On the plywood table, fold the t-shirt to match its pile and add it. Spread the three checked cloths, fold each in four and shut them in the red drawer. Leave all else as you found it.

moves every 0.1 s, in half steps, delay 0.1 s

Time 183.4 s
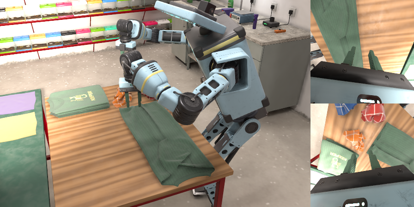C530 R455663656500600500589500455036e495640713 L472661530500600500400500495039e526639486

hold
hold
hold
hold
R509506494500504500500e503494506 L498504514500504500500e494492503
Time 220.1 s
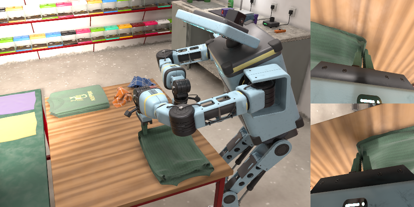C530 R528707561499600502535502406007e511647635 L482705544499600501465499594007e521644477

R495440509511498504500 L493440505511498504500e503474483
R493440509511498504500 L493440507511498504500
R491442510513498504500 L491442508511498504500
R489442510513498504500e496446488 L491442508513498504500
R490444512513498504500e500428486 L491444506513498504500
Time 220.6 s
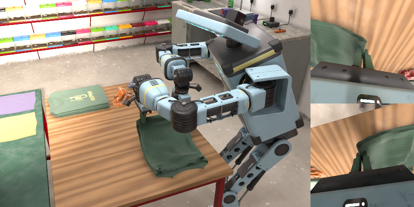C530 R526691564495599512537513408007e510634632 L480689546495599512463487592007e522638473

R490448514513498506500e504416487 L489448508513496506500
R488450514513496506500e508418488 L489450508513496506500
R484452515515494506500e511424492 L487454506513494506500
R480456515515492508500e512430490 L483456507513492508500
R479458518515490508500e515442491 L481458507516490510500
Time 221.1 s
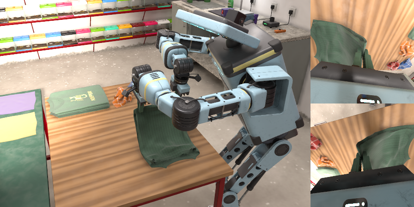C530 R522676568489596524539526412007e512613629 L477675548489597524461474588007e523634470

R477458518515490508500e515446495 L481458507516490510500
R473458519516490510500e520440497 L479458508516490510500
R469458521516490510500e524436496 L475458506516490510500
R469462521515490508500e524444498 L476466504515490508500
R467462522515492508500e522452498 L474462504515490508500
